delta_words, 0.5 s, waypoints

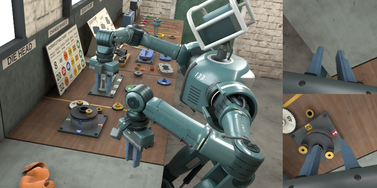R -102 586 1144, -1 100 -1, 89 0 -46, 38. L 30 608 734, -1 100 -1, -62 0 79, 25. Base. Camera 760, 4 47 88, 100 -9 0

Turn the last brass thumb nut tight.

R right 39 up 5 away 42 tipright 1 L right 0 B500500500
